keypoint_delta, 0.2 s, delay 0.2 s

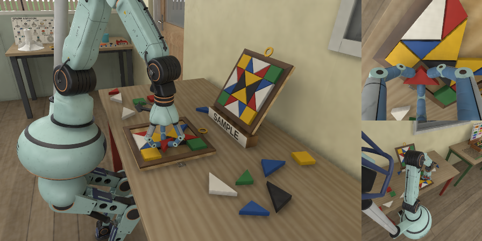R -44 461 701, -1 100 0, 79 1 61, 28, tips 0 -23 132, 18 10 132, -20 10 132. Base. Camera 1323, 1 47 88, 100 -2 0

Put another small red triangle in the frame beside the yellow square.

R496510499512501509487500491t500503498i494498496m507495496 B500500500
